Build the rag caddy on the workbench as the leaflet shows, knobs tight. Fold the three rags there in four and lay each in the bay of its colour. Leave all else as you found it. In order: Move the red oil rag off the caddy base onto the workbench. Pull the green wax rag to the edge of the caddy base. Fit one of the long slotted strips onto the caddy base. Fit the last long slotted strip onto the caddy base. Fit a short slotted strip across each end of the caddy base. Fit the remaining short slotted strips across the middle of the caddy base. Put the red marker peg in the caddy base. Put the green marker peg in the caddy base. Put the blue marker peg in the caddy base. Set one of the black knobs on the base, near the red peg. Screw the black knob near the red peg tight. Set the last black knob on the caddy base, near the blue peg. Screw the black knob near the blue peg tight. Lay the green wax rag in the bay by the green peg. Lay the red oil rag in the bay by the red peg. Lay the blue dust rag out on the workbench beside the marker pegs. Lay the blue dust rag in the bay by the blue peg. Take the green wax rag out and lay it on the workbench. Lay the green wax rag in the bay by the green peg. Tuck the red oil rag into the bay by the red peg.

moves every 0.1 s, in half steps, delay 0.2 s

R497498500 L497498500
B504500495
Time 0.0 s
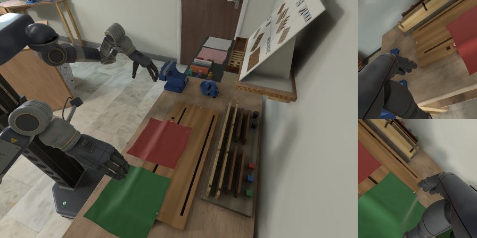C548 R447625316500600500598500482096t515488623i521606624m504606625r487607622l472604602e373616274 L456632444500600500402500517096t515512623i521394624m504394625r487393622l472396602e392629496

B515501482
B528502467
B537503456
B539503454
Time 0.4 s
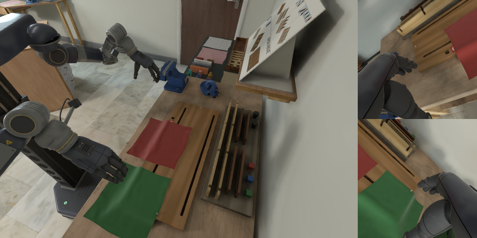C548 R447624310500600500597500477096t515488623i521606624m504606625r487607622l472604602e373615271 L463631436500600500403501522096t515512623i521394624m504394625r487393622l472396602e403629491

B534503460
L492496500 B522502473
R483492504 B508500489
hold
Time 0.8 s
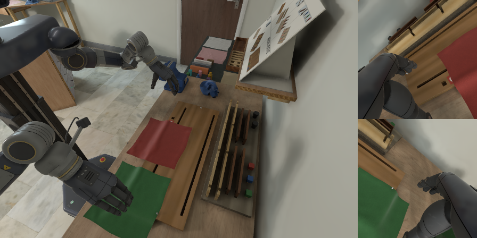C548 R454626293499600500594501466096t515488623i521606624m504606625r487607622l472604602e373616265 L485632417499600500406499534096t515512623i521394624m504394625r487393622l472396602e429629480

hold
hold
hold
hold
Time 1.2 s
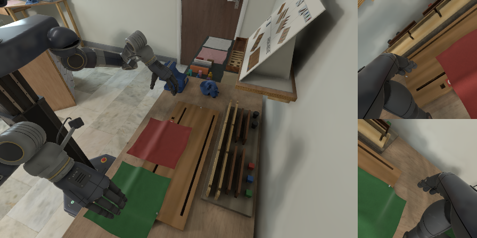C548 R451624294500600500594500466096t515488623i521606624m504606625r487607622l472604602e372616264 L482631417500600500406500534096t515512623i521394624m504394625r487393622l472396602e429629480

hold
hold
hold
hold
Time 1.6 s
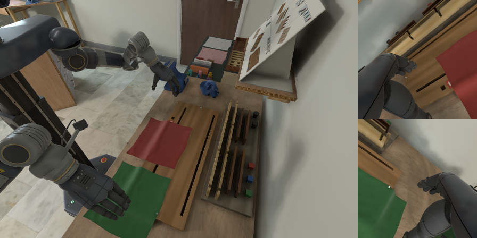C548 R452625293500600500594500466096t515488623i521606624m504606625r487607622l472604602e373616264 L483632417500600500406500534096t515512623i521394624m504394625r487393622l472396602e429629480

R508504512500498500500t500501500i500499500r500499500l500499500 L505504494500502500500t500499500i500501500r500501500l500501500
R517510523500494500500t500507502i500496501m500498500r500496500l500497502 L511506488500506500500t500493502i500504501m500502500r500504500l500503502
R523516537500492500500t500502501i500497501m500497500r500497500l500498501 L513510485500508500500t500498501i500502501m500503500r500503500l500502501
R528518547500492500500t500510502i500494501r500495500l500497502 L516512482500508500500t500490502i500506501r500505500l500503502
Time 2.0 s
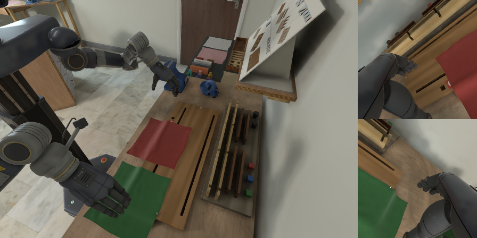C548 R454626296500600500595500468096t515490624i521604625m504606625r488605622l472603603e375616265 L484632416500600500407500536096t515510624i521396625m504394625r488395622l472397603e430629479

R531518549500490500500t500517503i500491503m500497501 L519512479500510500500t500483503i500510503m500503501
R531518549500490500500t500503500i500496500m500495500r500495500l500498501 L519512479499510499500t500497500i500505500m500505500r500505500l500502501
R530518548500490500500l500498501e532498518 L519512479499510499500i500501499l500502501
R530518548500490497500t500494498i500501498m500496499r500495500l500497502e529498518 L519512479501510499500t500506498m500504499r500505500l500503502
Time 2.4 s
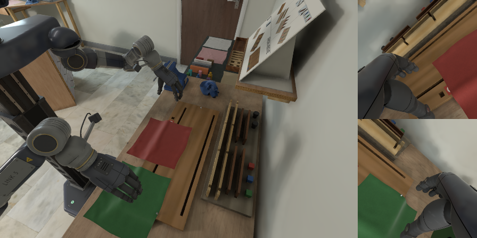C548 R461630306499600500597501475081t515502626i521595627m504601626r488599622l472599605e382617270 L489635411499600500409500542080t515498626i521405627m504399626r488400622l472401605e432630476

R531518546500490497500i500498499m500495500 L517512478501510499500i500501499m500505500
R533518548501490499500t500501499i500496500m500495500r500495500l500496502 L519512479500510500500t500500499i500504500m500505500r500505500l500504502
R531518549500490500500t500504500i500496500m500495500r500497500l500498501 L519512479499510499500t500496500i500504500m500505500l500502501
R531518549500490500500t500505500i500495500m500495500r500495500l500497501 L519510479499510499500t500495500i500505500m500505500r500505500l500503501
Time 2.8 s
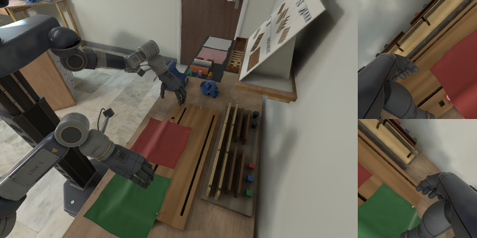C548 R468634315500600500598500481083t515497625i521594625m504596625r488595622l472595607e387617273 L493638407500600500413500548083t515503625i521405625m504404625r488405622l472405607e433630474

R530518548501490499500t500504500m500495500r500497500 L519512479500510500500t500496500m500505500
R530518548501490499500t500504500i500495500m500495500r500495500l500496501e530498527 L517512478500510500500t500496500i500505500m500505500r500505500l500504501
R530518548500490500500t500504500m500496500 L517510478499510499500t500496500m500504500
R530518548499490499500t500504500i500495500m500495500r500495500l500496501 L519510479500510497500t500496500i500505500m500505500r500505500l500504501
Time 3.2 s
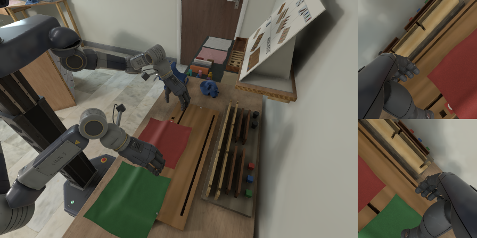C548 R476639328499600500599501490070t515503625i521588625m504589625r488589622l472590609e396617280 L498641402499600500417499556070t515497625i521412625m504411625r488411622l472410609e436630470

R531518546500490497500t500504500m500496500l500497500 L519512479501510499500t500496500l500503500
R531518546501492499500t500504500i500495500m500495500r500495500l500495500 L517514481500510500500t500496500i500505500m500505500r500505500l500505500e512492487
R528520544500492500500t500504500 L517514481499508499500t500496500
R526524540500492500500t500504500i500495500m500495500r500495500l500496500 L517516481500508500500t500496500i500505500m500505500r500505500l500504500
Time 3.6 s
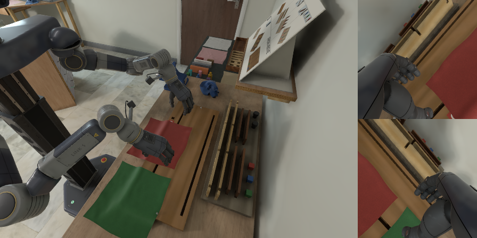C548 R483643338500600500600500497060t515508625i521583625m504583625r488583622l472585609e403617287 L503644398500600500422500562060t515492625i521417625m504417625r488417622l472415609e439629467

R526528531501492499500t500504500 L516524482500506500500t500496500
R524532521t500504500i500495500m500495500r500495500l500495500 L515528484499506499500t500496500i500505500m500505500r500505500l500505500
R519536512500496497500t500504500 L513536488t500496500
R516542503t500504500i500495500m500495500r500495500l500495500e502512510 L514540491t500496500i500505500m500505500r500505500l500505500
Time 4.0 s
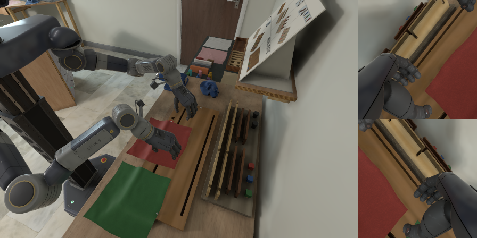C548 R490650345499600500600501502050t515513625i521577625m504578625r488578622l472580609e406619294 L507650394500600500425500566050t515487625i521423625m504422625r488422622l472420609e440630464

R514546496t500505500 L514544491t500495500
R512544495t500505500i500497500m500496500r500497500l500497500 L514544494501500499500t500495500i500503500m500504500r500503500l500503500
R510536495t500505500m500498500 L510538495t500495500i500502500
R507524495500500500500i500498500 L505524497t500498500m500501500
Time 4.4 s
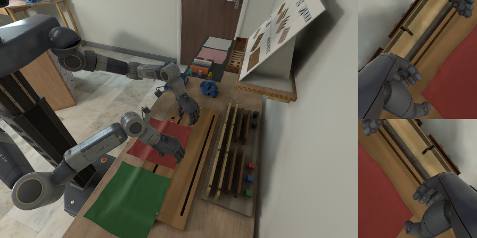C548 R494659345500600500600500504039t515518625i521572625m504572625r488573622l472575609e406623296 L511659392500600500426500567039t515482625i521428625m504428625r488427622l472425609e439634461

R501510499t500510498i500494499m500497499 L501510499t500490498i500506499m500503499
R499502499t500503499i500499500m500499500 Lt500498500i501500500m499500500
Rt500499500i500502500m500501500 Li500499500m500499500
hold
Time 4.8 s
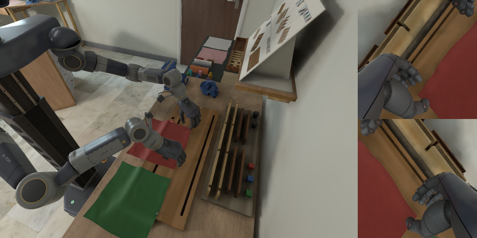C548 R495663345500600500600500504028t515526623i521568625m504570625r488572622l472574609e406624296 L512663392500600500426500567029t515475624i521432625m504430625r488428622l472426609e439635460

Li500499500
hold
R496498499 L496498499
R496496499 L494496498
R496496499
hold
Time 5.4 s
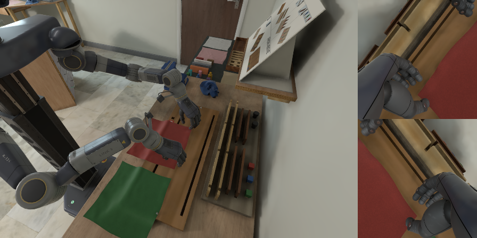C548 R495663345500600500600500504034t515523624i521571625m504572625r488572622l472574609e406624296 L512663392500600500426500567033t515477625i521429625m504428625r488428622l472426609e439636460

hold
R494510500 L497510497
R493522502 L496522496e497504500
R492528503 L493526496
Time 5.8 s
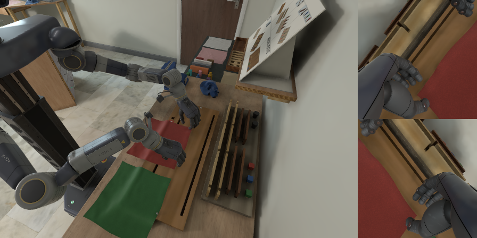C548 R495663345500600500600500504034t515523624i521571625m504572625r488572622l472574609e406624296 L512663392500600500426500567033t515477625i521429625m504428625r488428622l472426609e439636460

R493524502 L493522496
R494514500 L494514498
hold
hold
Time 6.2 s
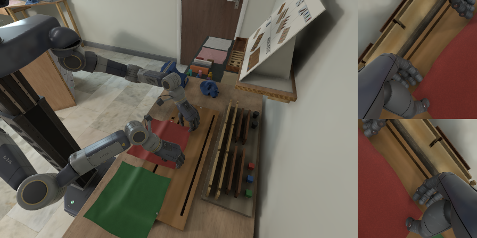C548 R493669346500600500600500504034t515523624i521571625m504572625r488572622l472574609e405627297 L511668391500600500426500567033t515477625i521429625m504428625r488428622l472426609e437638460

hold
R497500500 L499500499
R497502500 L499502499
L497504500
R497502500 L497504500
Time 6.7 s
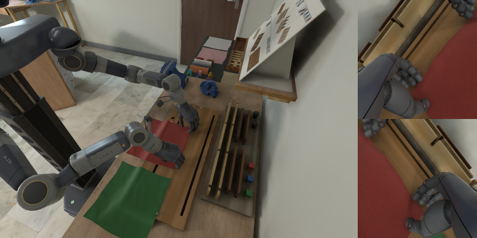C548 R493669346500600500600500504034t515523624i521571625m504572625r488572622l472574609e405627297 L511669391500600500426500567033t515477625i521429625m504428625r488428622l472426609e437638460

R496502499 L497504500
R496502499 L496504499
R499502499 L496504499
R499502499 L499504499
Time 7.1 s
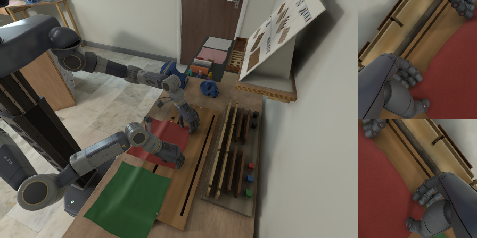C548 R493670346500600500600500504034t515523624i521571625m504572625r488572622l472574609e404628297 L511670391500600500426500567033t515477625i521429625m504428625r488428622l472426609e437639460

R497502500
R497502500 L497504500
Rt500502500r500497500l500497500 Lt500495499i500501500r500505500l500505500
R499500499t501513497i500494499m500497499 Lt501484496i499507498m500503499
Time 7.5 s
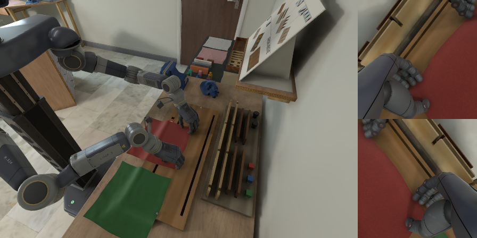C548 R493670346500600500600500504034t515523624i521571625m504572625r488572622l472574609e404628297 L511671391500600500426500567034t515478625i521429625m504429625r488428622l472426609e437639460

Rt500503500i500499500m500499500 Lt502474492i499512497m500506498
Rt501512497i500494499m500496499 Lt502476492i499513497m500507498r500502500l500502500
R497500500t499495502i500500501m500498501 L497502500t501488496i500508499r500503500l500503500
R496502499t500503500i500498500m500499500r500496500l500496500 L496502499t500501502i500502501m500502501r500504500l500504500
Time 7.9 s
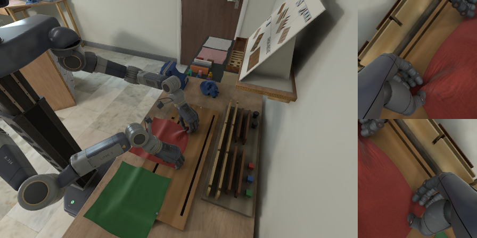C548 R494671345500600500600500504023t516531623i521568625m504570624r488569622l472571609e404628297 L511671391500600500426500567002t517454618i520440622m504434623r488433622l472431609e436639460

R497504500t499493502i500502501m500500501r500499500l500499500 Lt499507504i500500501r500505500l500505500
R497506500r500501500l500501500 L497504500t499508504i500498501
Rt500494501i500502501 L499506499t499507503m500501501r500504500l500504500
Rt500494501i500503501 Lt499506502i501497501m500500501
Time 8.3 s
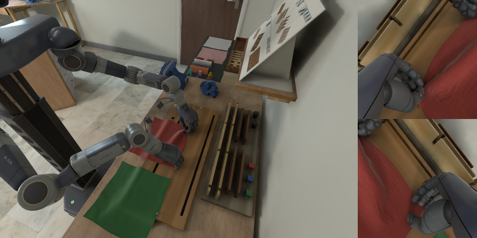C548 R493671346500600500600500504023t515530624i521567625m504568625r488567622l472569609e404628297 L511671391501600500425501567002t516456620i520442623m504436624r488438622l472436609e436639460

R499508499t500494500 L497506500t499505502
Rt500494500i501503500m499501500 Lt499505502i500496502
Rt500502500i500499500m500499500r500493500l500493500 Lt500505501
Rt501512498i500495499m500498499 Lt500507501i500496501m500498501r500497500l500497500
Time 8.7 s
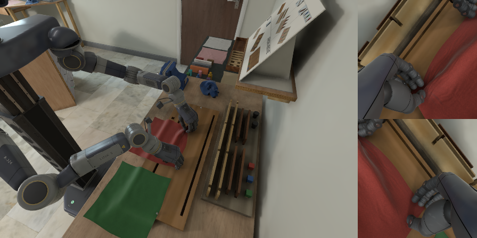C548 R493671346501600500600499504026t515526624i521567625m504567625r488569622l472571609e404628297 L511671391501600500425501567007t515461622i521441624m504437624r488441622l472439609e436639460

R497506500t502522494i500489497m500495498 Lt500509501i500494501r500494500l500494500
Rt503526490i500486496m500493498 Lm500497501r500494500l501494500
Rt503523489i499486495m500493498r500498500l501499500 Lt500502501i500497501m500498501r500503500l501503500
R499504499t501514494i499490497m500495499r500498500l501498500 L497506500t500493499i500501500m500500501l500505500
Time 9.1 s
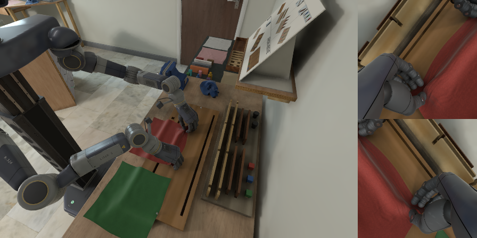C548 R493671346500600500600500504000t517546619i521558623m504562623r488562622l472564609e404629297 L511671391501600500426501567013t516467623i520439624m504437624r488436622l472434609e436639460

Rt501507498i500492498r500497500l500497500 Lt501485496i500506499m500503500
Rt501502500i500493498r500497500l500496500 Lt502481493i500509498m500504499
R497506497t501498502i500495499m500500501r500496500l500496500 Lt501488495i500507498l500501500
Rt500495503i500497500m500501502 Lt500498500i500503500r500502500l500502500
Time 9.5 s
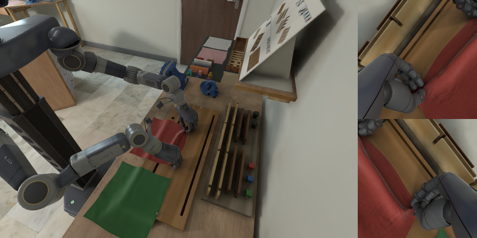C548 R493671346500600500600500504000t516551617i521557623m504557622r488559622l472561609e404629297 L511671391501600500426501567000t517454620i521443623m504440624r488441622l472438609e436639460

R499506499t501499501i500495499m500500501l500498500 Lt501493497i500506498m500503499
R499506499t501500501m500499500r500498500 Lt501492497i500507498l500502500
Rt502509496i499491497m500496499l500499500 Lt502483491i499512495m500505498r500502500
Rt503517491i499487495m500494498l500499500 L497508500t503481490i499514495m500505499l500502500
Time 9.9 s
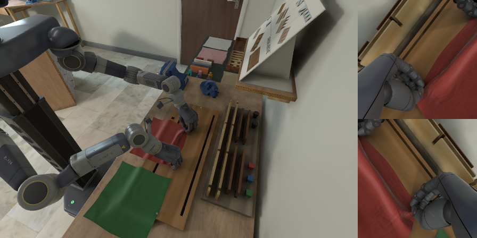C548 R493671346501600500600499504000t516548619i521556624m504558624r488556622l472558609e404629297 L511671391501600500425501567000t516453619i521444624m504442623r488443622l472440609e436639460

Rt503519490i499485494m500494498r500499500l500499500 Lt503481490i499514494
Rl500499500 L497506500i499515494m500504499r500501500
R497506500t504517491i498484493m501495498r500498500l500498500 Lt504482490i499516494m500505499r500502500l500502500
Rt504517490i497484493l500498500 Lt504482490
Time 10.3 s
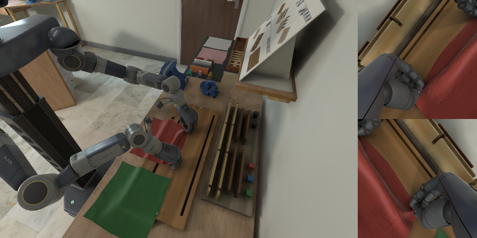C548 R493671345501600500600499504000t515552618i522555624m504554623r488555622l472557609e404629297 L511671391501600499425501567000t515449619i520444624m504445623r488444622l472442609e436639460

Rm501495498r500498500 Lt505481489i500517493m500505498r500502500
Ri498483493 Lt505480489l501502500
Rm500494498 L499508501m501505498
R499500499500500500500t501490506i502497501m500499502r500495500l500495500 L499500499500500500500r500501500
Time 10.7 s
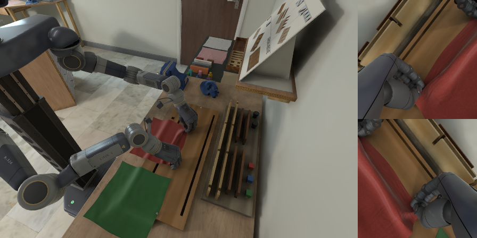C548 R493671346501600500600499504000t514552618i519556625m504554623r488552622l472555609e404629297 L511671391501600499425501567000t515449619i520444624m504446623r488447622l472445609e436639460

Rm500499502 Li499518493
Rt501493505i501495500m500498501l501496500
Rt500497503i500493499m500496500 Lm500506497r500501500
Rt500502501i500493499m500495500l500499500 Lt505479488i500519492l500501500
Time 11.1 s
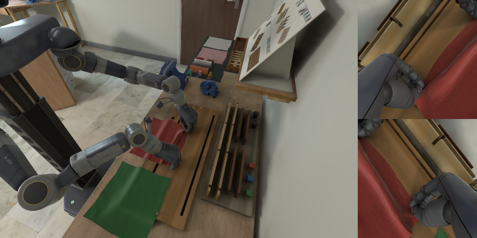C548 R493671346501600500600499504000t515544623i521554626m504553625r488548622l472550609e404629297 L511671390501600499426501567000t515449619i519444625m505446623r488448622l473446609e436639460

Rt500504500i500493498m500495500
Rt502513495i499490496m500496498 Lt505479488
Rt504529487i497482492m501491495
Rt506541479i496477489m501488494 Lr500501500
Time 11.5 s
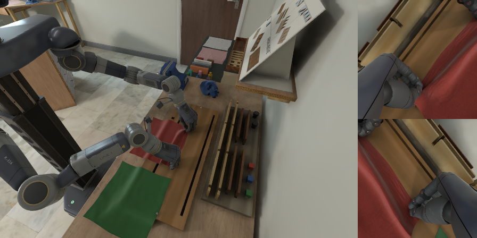C548 R493671346501600500600499504000t514543625i522550626m504549626r488547622l472549609e404629297 L511671390501600499426501567000t514449619i517443625m504447623r488448622l473447609e436639460

Rt506539480
R499502499
Rm499489494
Rt505536480
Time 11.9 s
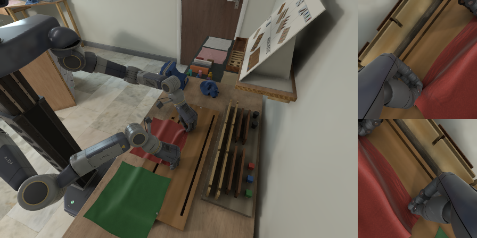C548 R493671346501600500600499504000t515547624i523550625m506548626r488547622l472549609e404629297 L511671390501600499426501567000t514449619i517443625m504447623r488449622l473447609e436639460

hold
Ri496479489
hold
hold
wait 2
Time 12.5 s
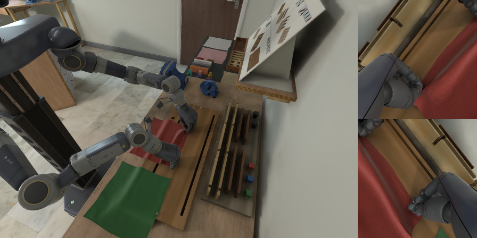C548 R493671346501600500600499504000t513549624i522549625m503548625r488547622l472549609e404629297 L511671390501600499426501567000t514449619i517443625m504447623r488449622l473447609e436639460

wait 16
R497496497t506530484i497481491m502491495l500501500
R497490497t504517492i498489495m502495497r500502500l500502500
R497482497t503493500i500504500m501506500r499507500l499508500
R496476499500500497500t502494501i499501500m501503500r500504500l500503500
R494482500t502486501i500508500m500509500r500508500l500507500
R494488500t501491501i499502499m500505500r500504500l501504500
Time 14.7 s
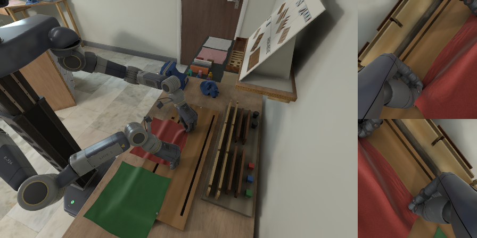C548 R493668346501600500600499504000t514548623i522553626m503551625r487551622l472554609e404628296 L511671390501600499426501567000t514449620i517443625m504447623r488449622l473447609e436639460

R494492500t501486501i500509500m500511501r500508499l500508500
R494496500t500496500i500503500m501503500r500504500l500504500
R494498500t500491500i500509500m501508500r500510500l500507500
R494498500500500497500t500497500i500503500m500503500r500504501l500504500
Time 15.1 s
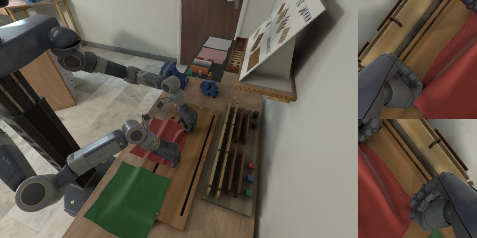C548 R492666346502600500600498504011t515534624i521560626m503560626r488559621l472561609e404627296 L511671390501600499426501567000t514449619i517443625m504447623r488449622l473447609e436639460

R494498500t500492500i500508500m500508500r500508500l500509500
R494498500t500497500i500503500m500503500r500503500l500504500
R494498500t500493500i500506500m500507500r500507500l500507500
R493498502t500497500i500502500m500503500r500503500l500503500
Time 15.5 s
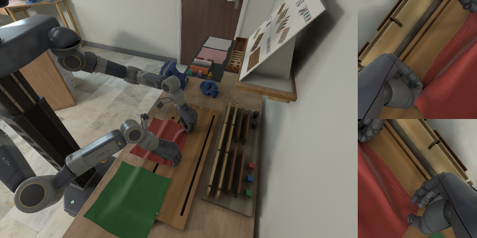C548 R492666346503600500600497504024t515528624i521567626m504567625r487567622l472569610e403628295 L511671390501600499426501567000t514449619i517443625m504447623r488449622l473447609e436639460

Rt500493500i500506500m500506500r500506500l500506500
R494498500500500497500t500497500i500503500m500502500r500502500l501503500
R494500500t500494500i500506500m500506500r500506500l501506500
R494500500t501497500i500503500m500503500r500503500l500503500
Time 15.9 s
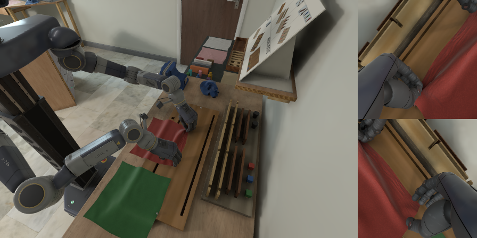C548 R491665346503600500600497504036t514522624i521572626m504573625r487573622l472575610e403628295 L511671390501600499426501567000t514449619i517443625m504447623r488449622l473447609e436639460

R493500502t501494500i500506500m500506500r500506500l500506500
R493502502t500497500i500503500m500502500r500502500l500503500
R496508502501500499500t500495500i500504500m500504500r500504500l500504500
R497514500
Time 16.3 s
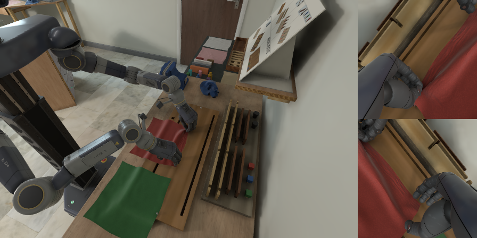C548 R490666347504600500600496504047t515516624i521578626m504578625r487579622l472581610e402629294 L511671390501600499426501567000t514449619i517443625m504447623r488449622l473447609e436639460

R496516499
R497514497
R499508499
hold
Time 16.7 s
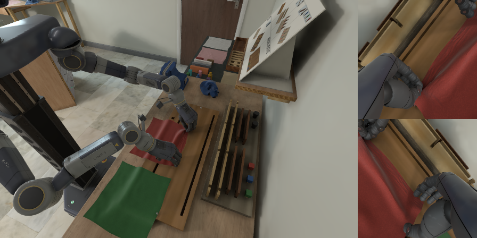C548 R489669347505600501600495504053t515513624i522581626m504581625r487581622l472584610e401631295 L511671390501600499426501567000t514449619i517443625m504447623r488449622l473447609e436639460

hold
hold
R497500500
R499504499
R500506500
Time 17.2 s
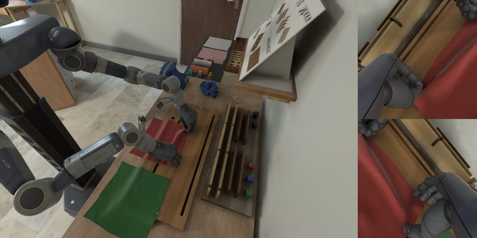C548 R489670347505600500600495504053t515513624i522581626m504581625r487581622l472584610e401631295 L511671390501600499426501567000t514449619i517443625m504447623r488449622l473447609e436639460

R500508500
R497508500
R497510500
hold
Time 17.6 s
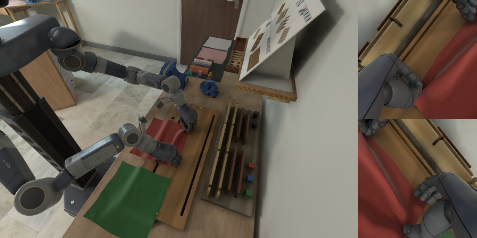C548 R490671347505600501600495504054t515512624i522581626m504581625r487581622l472584610e401632295 L511671390501600499426501567000t514449619i517443625m504447623r488449622l473447609e436639460

hold
hold
Rt501500501
hold
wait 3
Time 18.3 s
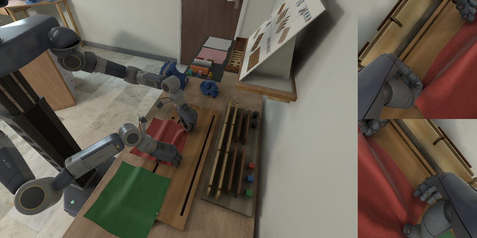C548 R490671347504600501600496504054t514512625i522581626m504581625r487581622l472584610e401632295 L511671390501600499426501567000t514449619i517443625m504447623r488449622l473447609e436639460

Rt501502500i499499500m500499500r500494500l500494500
Rt501508499i499496499m500497499
Rt501501500i500499500m500499500r500496500
Rt501508500i500497500m500498500r500497500l500497500
R499508499t501500500i500499500r500502500l500502500
Rt501508500i500496500m500498500r500498500l500498500
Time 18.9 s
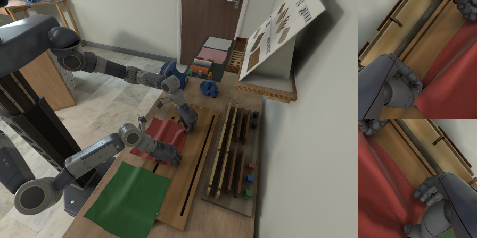C548 R489671347504600501600496504050t514513624i521577625m504579625r487575622l472577610e401632295 L511671390501600499426501567000t514449619i517443625m504447623r488449622l473447609e436639460

Rt501503500i500501500r500502500l500503499
Rt501508500i500497500m500498500r500496500l500496499
Rt501501500i500499500m500498500r500501500l500501500
Rt501508500i500496500r500496500l500496500
Rt501502500i500499500r500501500l500501500
Rt501510499i500496499m500498499r500496500l500495500
Rt501501500i501500500m500498500r500501500l500501500
Rt501508500i500497500r500496500l500496500
Rt501516498i500494499m500497500
Rt500502500i500501500m500501500r500501500l500501500
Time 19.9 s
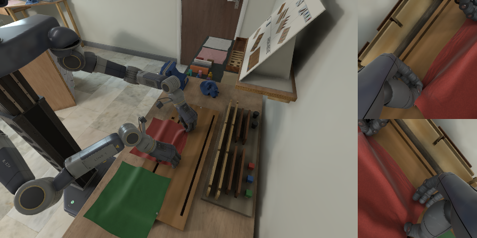C548 R489671347504600501600496504044t515514624i521572625m504574625r487573622l472574609e401632295 L511671390501600499425501567000t514449619i517443625m504447623r488449622l473447609e436639460

Rt501509499i500498500m500498500r500496500l501497500
Rt501512498i500494499m500495499r500495500l501495500
Rt502518497i499490498m500493499
Rt501516497i500492498m500495499r500497500l500497500
